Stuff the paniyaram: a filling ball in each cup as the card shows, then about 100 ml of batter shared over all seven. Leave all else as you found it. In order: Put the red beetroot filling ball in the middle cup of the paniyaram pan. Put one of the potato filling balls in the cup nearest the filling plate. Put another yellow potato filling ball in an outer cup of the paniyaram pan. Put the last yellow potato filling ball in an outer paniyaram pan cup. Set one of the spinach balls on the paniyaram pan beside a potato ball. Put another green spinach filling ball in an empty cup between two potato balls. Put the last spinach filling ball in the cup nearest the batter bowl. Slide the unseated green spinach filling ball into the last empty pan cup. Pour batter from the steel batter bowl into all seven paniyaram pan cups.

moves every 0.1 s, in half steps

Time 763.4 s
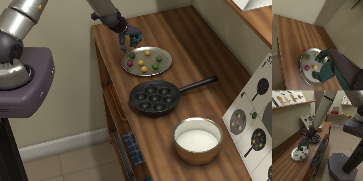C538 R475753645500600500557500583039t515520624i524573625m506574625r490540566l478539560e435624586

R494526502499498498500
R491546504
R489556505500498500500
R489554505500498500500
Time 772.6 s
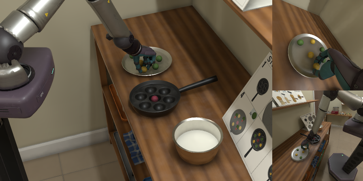C538 R489772634500600500565500576020t515529624i524562626m506565625r490540562l479539556e445640588

R500438494r500501498l500501498
R501414481500502500500r500501498
R507406449500508500500
R514414410500516500500t501507498r500501498l500501499
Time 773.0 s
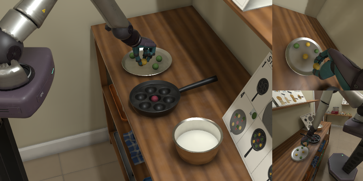C538 R490759629500600500567500574020t514528625i524562626m506565625r490541560l479540554e444629583

R521442375500524500500
R525472357500528500500t501508498i500495499l500501499
R524508355500528500500r499501499
R521538366500526500500l500500499e528518489
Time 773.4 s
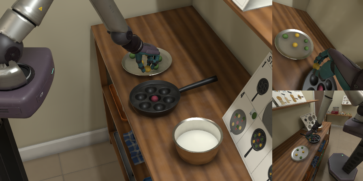C538 R494755606500600501578500563019t515529624i524561626m506565625r490542558l478541553e445620574

R514562403500518500500e533546506
R508574442e532562519
R502566475e526558520
R499548490e517544516
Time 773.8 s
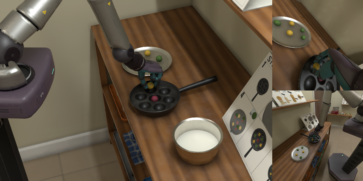C538 R495766597500600500581500558019t515529624i525561626m506565625r489542558l478541552e451629575

R498526494
hold
hold
hold
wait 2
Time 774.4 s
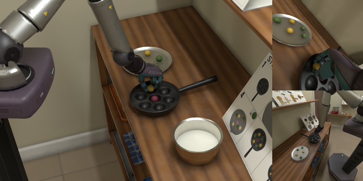C538 R495768596500600500581500558019t515529624i525561626m506565625r489542558l478541552e452632576

R498484499t500504499i499498499m500498499
R499468502t500501500i500499500m500499500
R494442518t500498500i500502500m500502500
R490426540500498500500t500496500i500504500m500505500
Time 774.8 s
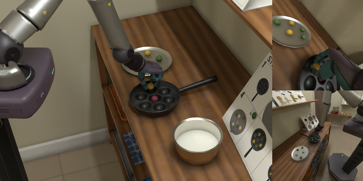C538 R495764597500600500581500558021t515527624i525562626m506565626r489542558l478541552e450628575

R481430579500488500500t500490500i501514499m500511500r500500502l500500502
R474446614500478500500t500492500i499513499m500508500l500500503
R468470640500472500500t500496500i499508500m500504500r501497504
R466488654500470500500i499501500r501498504l500500503
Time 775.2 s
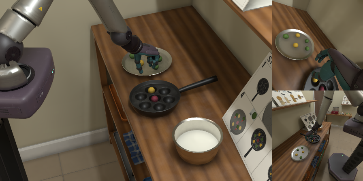C538 R492755613500600500576500566040t514519624i524575625m506574626r490541560l478541555e444622577

R466508654500470500500
R466522647500470500500r500500502
R472540621500476500500r500500503l501498503
R478550590502484499500
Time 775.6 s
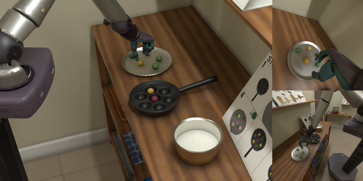C538 R487758638500600500563501577039t514520624i524574626m506574626r490540564l478540557e443629584

R487548553
R492538527
R494522510
hold
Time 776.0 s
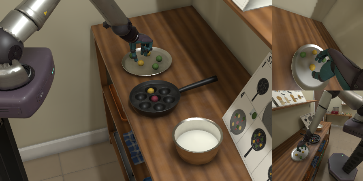C538 R486765646500600500561500579039t514520624i524574626m506574626r491540566l479539559e443637588

R498502499
hold
hold
R498518499t501505500i500494500m500495500
R498536499
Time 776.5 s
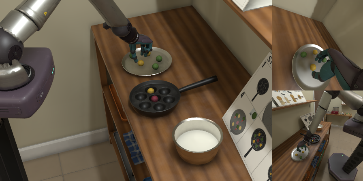C538 R486766646500600500561500579037t515521624i524573626m506573626r491540566l479539559e443638589

R498542499t500505500i500494500m500495500
R498534499t500504500i500494500m500494500
Rt500504500i500494500m500495500
Rt500504500i500494500m500494500
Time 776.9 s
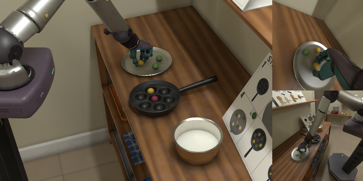C538 R485772646500600500561500579023t515527624i524564626m506566626r491540566l479539559e443643591

R498500499t500505500i500494500m500494500
Rt500502499i500498499m500499499
Rt501507498i499497498m500498498r500501499l500501499
Rt501508498m500498498r500500497l501500497
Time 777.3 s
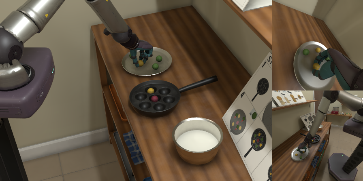C538 R485773646500600500561500579021t515527624i524562625m506564625r491540566l479539559e443643591

Rt501508498i499496499m500496499
R499496498r500500497l501500497
R499482498r500500497l500500498
R499464496l500500498
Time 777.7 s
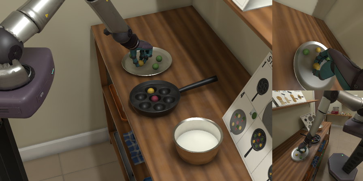C538 R485772645500600500561500579020t515528624i524562625m506564625r491540562l479539556e443643590

R499434490r499500497l500500498
R499412473
R503406433500510500500
R505418391498520501500r500501499l500501499
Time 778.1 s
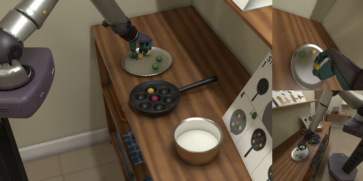C538 R486760642500600501562499579020t515528624i524562625m506564626r490540559l479539554e442631585

R506444358498526501500e476424465
R506468341500530500500e485442467
R508486333500530500500r500501499l500501499e500460467
R510496330500530500500
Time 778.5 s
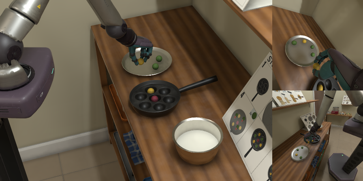C538 R487753617500600501573500568020t515528624i524562625m506564626r490541559l478540553e440620579

R510500330498530501500
R508506331498532501500r500501499
R507520337500532500500
R508538347500530500500
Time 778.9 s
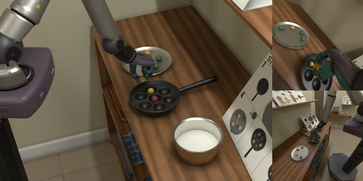C538 R489754589500600500585500553020t515528624i524562625m506564626r490542557l478541552e444617572

R505560385500520500500
R504574427e551572507
R499568465e538570517
R498552486
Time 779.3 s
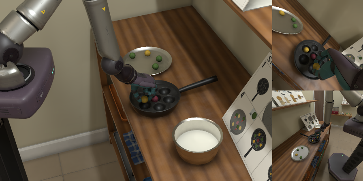C538 R490765574500600500589500546020t515528624i524562625m506564626r490542557l478541552e454627571

R497528495
hold
hold
hold
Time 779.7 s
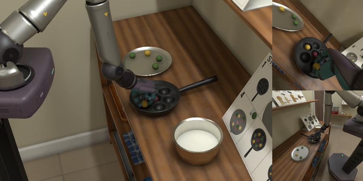C538 R489768573500600500589500546020t515528624i524562625m506564626r490542557l478541552e455631572

R498486499t500505499i500497499m500497499
R498468501t500502500i500499500m500499500
R500442515t500499500i500501500m500501500
R499426537t500497500i500504500m500503500
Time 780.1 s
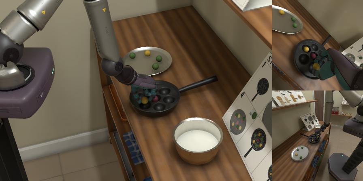C538 R490763575500600500589500546022t515527624i524563626m506565626r490542557l478541552e453627571

R500428579500494500500t500495500i500505500m500505500
R501444615500486500500t500491500i500511500m500510500r500499504l501498502
R502466644500482500500t500495500i500508500m500508500l501498503
R503482654500480500500m500505500l501498503
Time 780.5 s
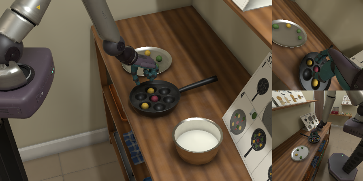C538 R490754594500600500585500552039t515520624i524573626m506574626r490541561l479539555e444618573

R503494661500482500500r500500502l500500505
R503498661500482500500r500500502
R501502661500482500500
R501500661502482499500r500500502
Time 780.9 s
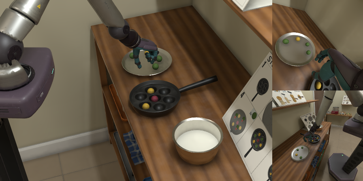C538 R492754621500600500579501561039t515520624i524573625m506574626r490541563l479539559e439622582

R501502661502482499500r500500502l500500501
R502504659501482498500
R503512654499482498500r500500502
R501522648499482498500
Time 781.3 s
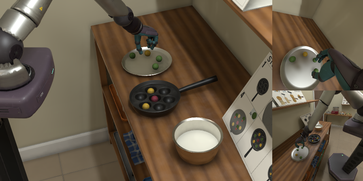C538 R493756648500600499573500569039t515520624i524573625m506574626r490541565l478539560e437631589

R501536622502486499500r500499501
R499548593502490499500
R500546554
R499538527
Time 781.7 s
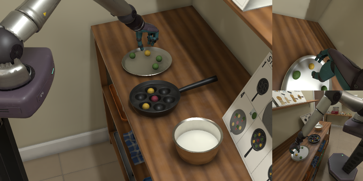C538 R493764663500600499568501573039t515520624i524573625m506574626r490540566l478539560e438645595

R498522509
R498510501
hold
hold
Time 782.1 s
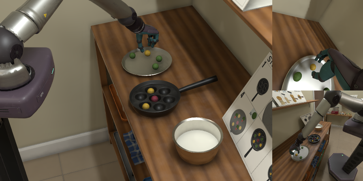C538 R493766664500600500568500573039t515520624i524573625m506574626r490540566l478539560e438648596

R498518499t500505500i500495500m500494500
R496536499
R496542499i500494500m500494499
R498532499t500504500i499494500m500494499
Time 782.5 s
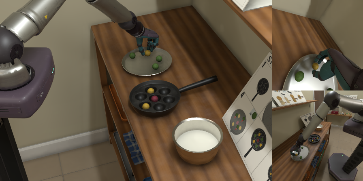C538 R493771664500600500568500573028t515524624i524568626m506568625r490540566l478539560e438652597

R498516499t500504500i500494500m500494500
Rt500504500i500494500
R498500499t500504500i500494500m500495500
Rt500501500i500499500m500499500
Rt500505499i499498499m500497499r500500499l501500499
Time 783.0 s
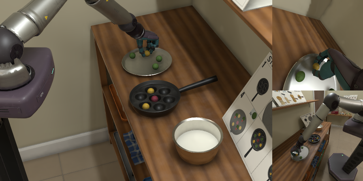C538 R493772664500600500569500573022t515526625i524562626m506563626r490540566l478539560e438654597

Rt501508498i499497498m500497498r500500497l501500497
hold
R499496498t501509498i499495499m500495498r500500497
R499484498m500495499r500500497l500500498
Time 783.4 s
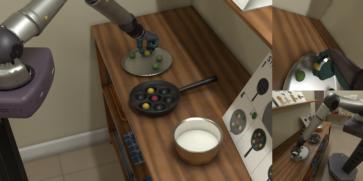C538 R493773664500600500568500573020t515528624i524562625m506563625r491540563l479539557e438654597

R499464496l500500498
R501434489t500508498r500500497l500500498
R504410474l500501498
R512406435500506500500
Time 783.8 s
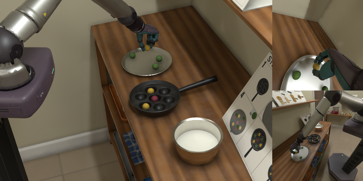C538 R493762661500600500569500573020t515527624i524562626m506563626r491540559l479540554e438646595

R522418395500514500500r499501499l500501498
R532444360500520500500
R534468346500522500500
R536486338500522500500r500501499l500501499
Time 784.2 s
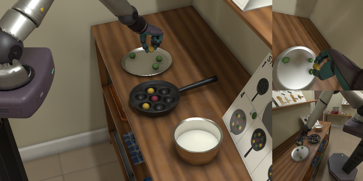C538 R498753639500600501576499565020t515527624i524562626m506563626r490540559l478541553e440630587

R538494335500522500500
R538498335498520501500e540466440
R538498335498520501500r500501499e541470436
R536500336498522501500e544476433
